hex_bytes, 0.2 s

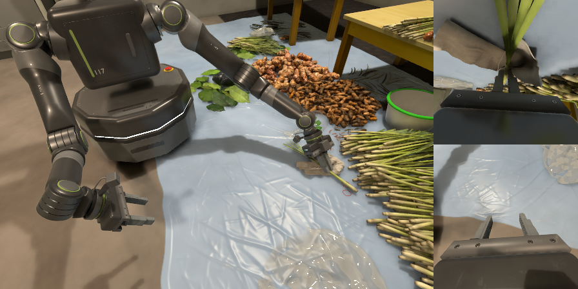R -246 530 314, 55 78 30, 48 0 -88, 60. L 372 689 552, 36 71 -61, 86 0 52, 9. Camera 708, -6 68 73, 100 9 0

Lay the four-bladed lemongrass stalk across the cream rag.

800800800800800800754800800800800800800CA5
